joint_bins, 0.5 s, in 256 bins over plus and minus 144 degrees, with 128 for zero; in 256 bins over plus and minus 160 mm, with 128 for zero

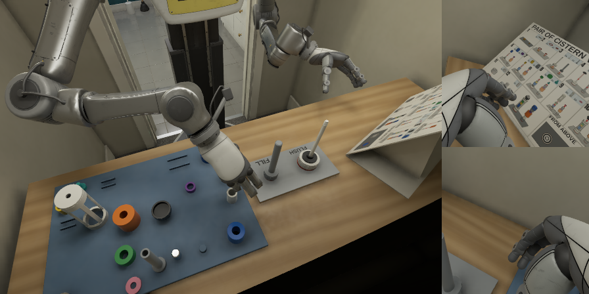R joints 40 43 -60 118 27 -62 79, 591 -54 118, -6 37 -93, 99 14 -1, 45, tips 13 20 134, 25 81 135, 7 80 135, -11 43 71. L joints -32 18 -20 132 -54 -60 141, 399 361 133, 89 -6 -46, -7 -100 0, 104, tips 9 10 133, 25 -112 135, 6 -113 135, -11 -113 131. Torso joints 785. Base. Camera 845 -191 600, -59 18 -79, 33 94 -3

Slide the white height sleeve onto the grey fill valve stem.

125 130 127 127 127 132 126 100 128 129 128 128 127 128 128 128 128 128 129 128 128 128 128 128 128 128 128 255 128 128 128 128 128 128 128 128 128 128 128 128 128 128 128 128
